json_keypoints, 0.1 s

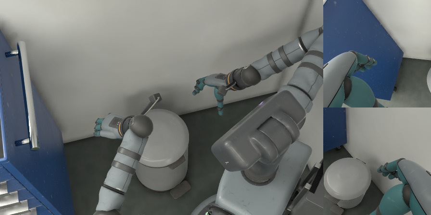R 308 -274 664, 1 35 -94, 96 -28 -9, 96, tips 15 -12 123, 21 106 124, 4 106 125, -13 107 122, -28 104 102. L 468 1 760, 0 0 -100, -100 0 0, 96, tips 15 12 123, 21 -106 124, 4 -106 125, -13 -107 122, -28 -104 102. Camera 26 383 2027, 27 -37 -89, -86 -52 -4
{"right": {"points": [306.7, -315.7, 776.3, 252.9, -258.0, 668.9, 363.8, -290.4, 658.6], "thumb": [14.9, -12.1, 123.1], "index": [21.1, 105.7, 124.2], "middle": [4.0, 106.3, 125.3], "ring": [-12.5, 106.7, 121.6], "little": [-28.2, 104.4, 102.2]}, "left": {"points": [467.8, 0.7, 879.6, 409.5, 0.7, 759.7, 525.5, 0.9, 759.5], "thumb": [15.1, 12.0, 123.1], "index": [21.1, -105.7, 124.2], "middle": [4.0, -106.2, 125.3], "ring": [-12.5, -106.9, 121.5], "little": [-28.1, -104.4, 102.2]}}

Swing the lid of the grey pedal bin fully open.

{"right": {"points": [292.0, -305.5, 727.9, 244.3, -229.7, 629.2, 350.8, -272.8, 612.9], "thumb": [14.9, -12.0, 123.1]}, "left": {"points": [467.7, 0.7, 879.4, 409.5, 0.6, 759.5, 525.5, 0.8, 759.3]}}
